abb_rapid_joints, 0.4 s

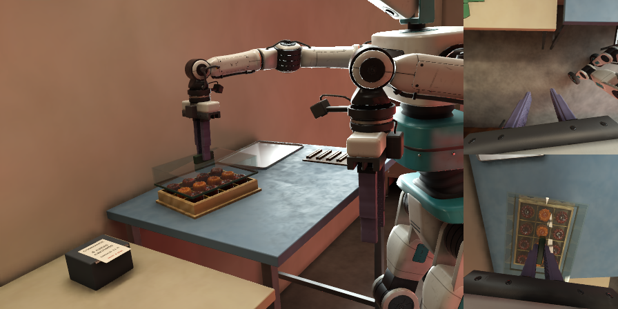R joints 97 11 -103 36 -75 85 -14, 651 -163 136, 5 4 -100, -62 78 0, 16. L joints 98 89 -86 104 -87 102 -15, 363 490 169, 0 0 -100, -51 -86 0, 50. Torso joints 385. Base. Camera 598 1148 508, -2 -96 -28, -99 5 -10
T_ROB_R: MoveAbsJ [97.4,10.5,-103.5,35.7,-75.0,85.5,-14.1], vmax, fine, tool0;
T_ROB_R: g_MoveTo 15.6;
T_ROB_L: MoveAbsJ [98.5,88.9,-86.2,104.5,-86.9,101.9,-15.0], vmax, fine, tool0;
T_ROB_L: g_MoveTo 50.0;
Set_torso [385.1];
Set_base [0.0,0.0,0.0];

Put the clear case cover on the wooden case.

T_ROB_R: MoveAbsJ [96.6,11.1,-103.6,36.9,-75.3,84.4,-13.6], vmax, fine, tool0;
T_ROB_R: g_MoveTo 0.3;
